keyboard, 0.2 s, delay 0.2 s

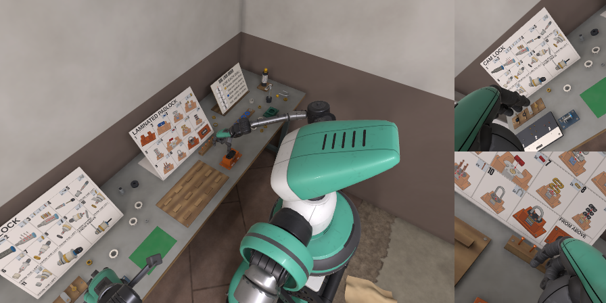R -32 1044 890, -8 99 -8, -83 -2 56, 47, tips 15 5 124, 15 91 125, 6 43 74, -10 41 66, -22 39 59. L -275 746 157, 0 100 0, 82 0 -57, 96, tips 15 12 123, 21 -106 124, 4 -106 125, -13 -107 122, -28 -104 102. Base. Camera 1127, 0 77 64, 100 0 0

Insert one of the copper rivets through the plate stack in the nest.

R> a34 f1 w11 i2 l1 x26 thumb 0 6 0 index 0 -7 0
